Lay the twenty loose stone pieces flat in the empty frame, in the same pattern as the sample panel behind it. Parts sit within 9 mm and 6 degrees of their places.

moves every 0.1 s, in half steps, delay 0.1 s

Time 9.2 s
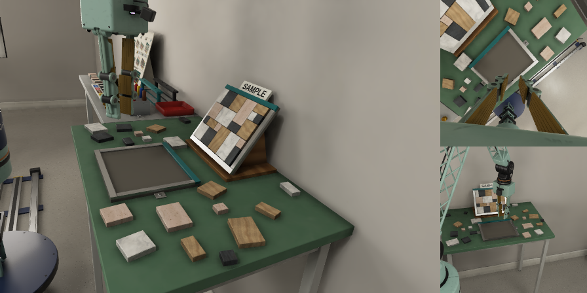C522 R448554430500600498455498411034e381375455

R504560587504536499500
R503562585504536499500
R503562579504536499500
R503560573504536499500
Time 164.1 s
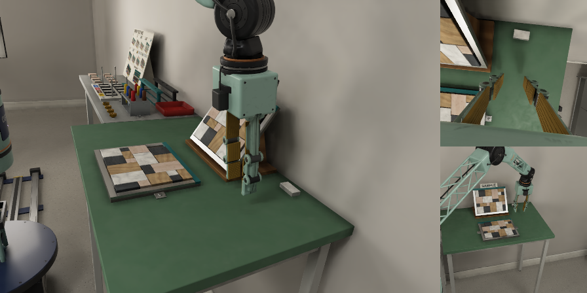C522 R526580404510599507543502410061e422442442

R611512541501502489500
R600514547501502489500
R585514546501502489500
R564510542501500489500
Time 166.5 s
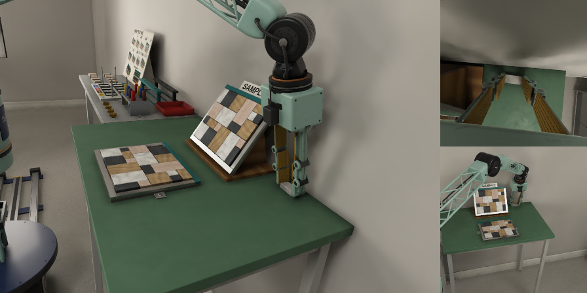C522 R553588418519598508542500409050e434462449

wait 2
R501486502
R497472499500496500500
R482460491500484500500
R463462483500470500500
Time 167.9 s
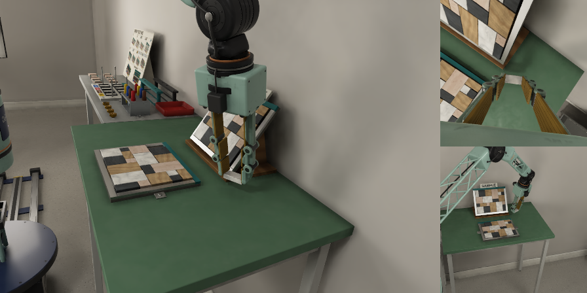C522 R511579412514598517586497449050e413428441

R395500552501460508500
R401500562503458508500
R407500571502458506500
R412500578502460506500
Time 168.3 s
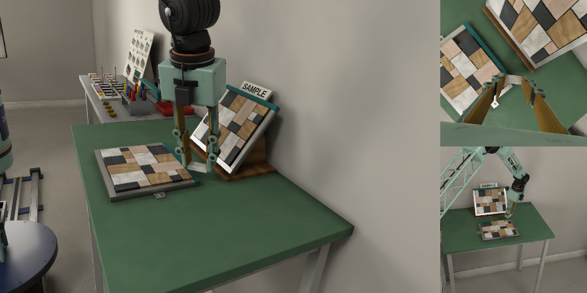C522 R490579424508598520597497475050e406416446

R417500586502460506500
R424500590502460506500
R430502595502460506500
R435506595502460506500
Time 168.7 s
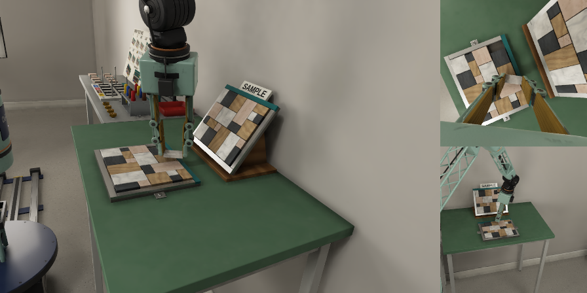C522 R474579442501598520600498503050e402406455

R442508591502460506500
R453508581502460506500
R466506564501460504500
R475504546501462504500
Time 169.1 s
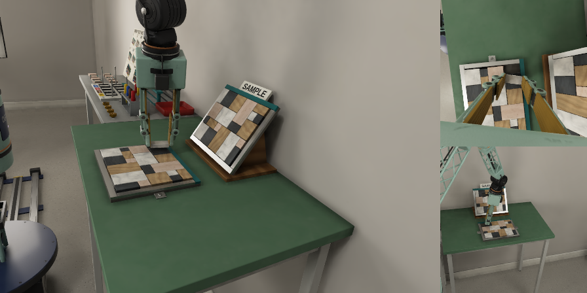C522 R463581458494598519595499531050e402402465

R486502528503470503500
R494502515503478501500
R497500505
hold
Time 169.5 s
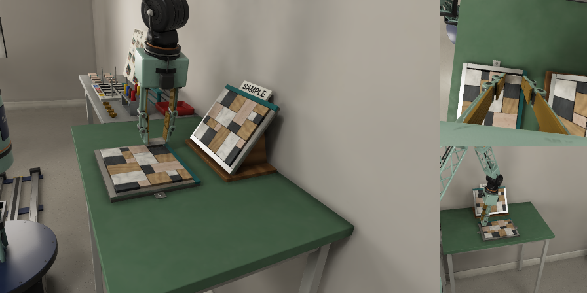C522 R461581462490598519588500547050e403403467

hold
hold
R500508500
R500514500
R500518500
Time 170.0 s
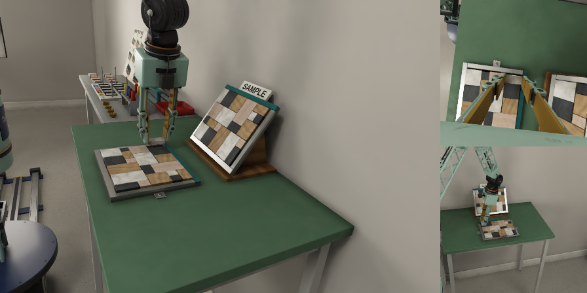C522 R461582462490598519589500546050e404404467

R500514500
hold
R500504500500500500515
R498500501500500500510
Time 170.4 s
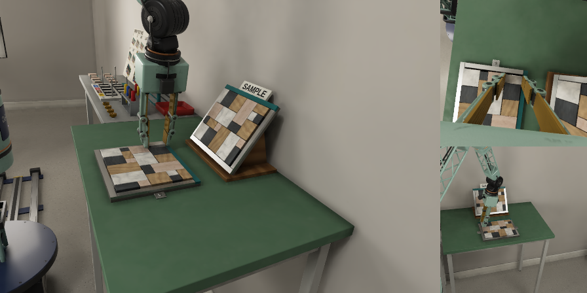C522 R461584462490598519589500546050e405405467

hold
hold
hold
hold
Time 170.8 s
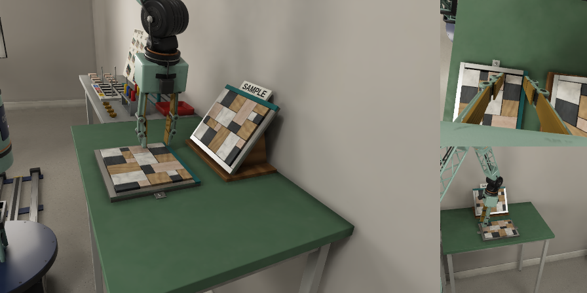C522 R461584462490598519589500546060e405405467

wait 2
R500486500
R500468500500500500540
R499438503500500500540
R495416504500500500540
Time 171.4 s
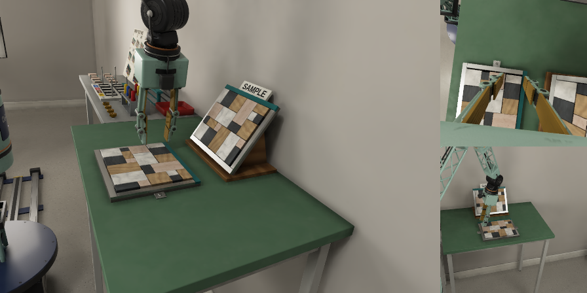C522 R461578462491598519589500546061e401401468

R489400510500500500540
R480400517501500502540
R474412523501498502540
R472428524501498502540
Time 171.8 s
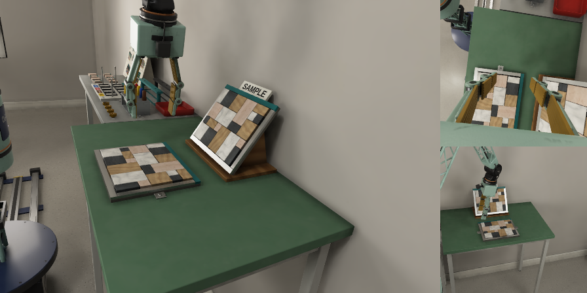C522 R457558465491598518589499546115e389388473

R477448518501500502540
R485468511501500504540
R493486504501500504533
hold
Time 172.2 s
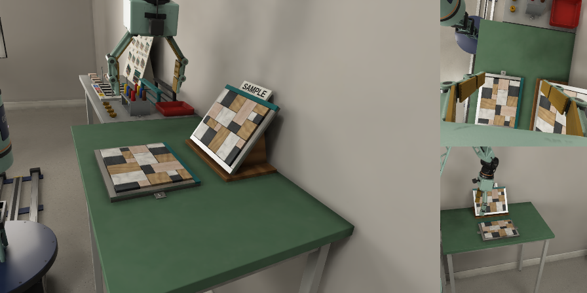C522 R454550468491598518589500547172e382382476

R500500500
R500500500
hold
hold
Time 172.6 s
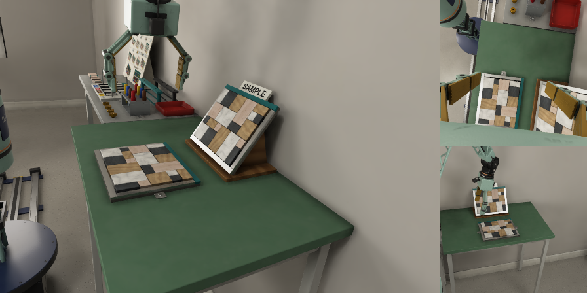C522 R454550468490598518589500547176e383383476

hold
hold
hold
hold
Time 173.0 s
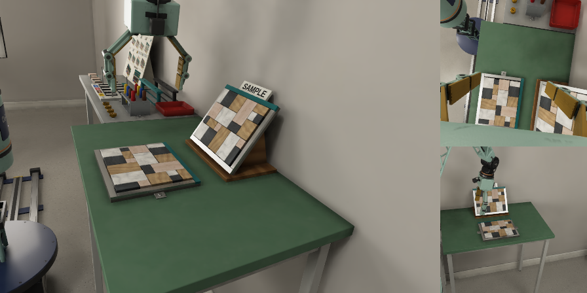C522 R454550468490598518589500547176e383383476

hold
hold
hold
hold
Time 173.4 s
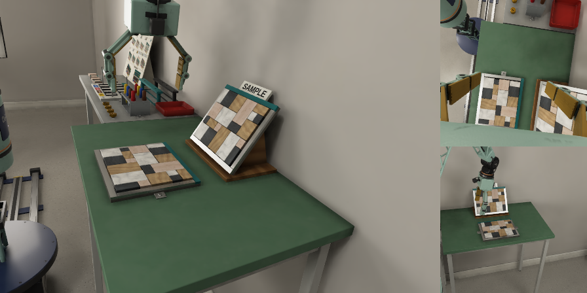C522 R454550468490598518589500547176e383383476

done
